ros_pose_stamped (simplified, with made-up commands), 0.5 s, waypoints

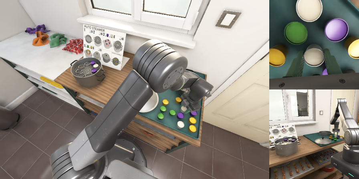R -338 -473 812, 1 1 -100, -62 79 0, 38. Base. Camera -147 -72 1446, 21 -55 -81, -93 -36 0
pose: {position: {x: -0.3378, y: -0.4731, z: 0.8124}, orientation: {x: -0.327, y: 0.945, z: 0.002, w: 0.004}}
gripper: {position: 0.0379}
base: {forward: 0.0000, left: 0.0000, turn_left: 0.000}

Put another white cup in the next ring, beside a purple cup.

pose: {position: {x: -0.2977, y: -0.4776, z: 0.9005}, orientation: {x: -0.327, y: 0.945, z: 0.001, w: 0.003}}
gripper: {position: 0.0330}
